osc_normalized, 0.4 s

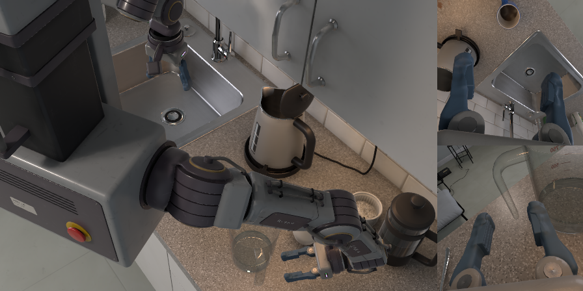R 191 -361 106, -48 83 -28, 87 49 -3, 36. L 311 -8 439, 0 0 -100, 0 100 0, 72. Base. Camera -362 -448 1152, 59 28 -76, 44 -90 0

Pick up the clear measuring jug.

[-0.009, -0.001, -0.026, 0.015, -0.015, 0.036, 0.00, 0.000, 0.000, 0.000, 0.000, 0.000, 0.000, -1.00, 0.000, 0.000, 0.000]
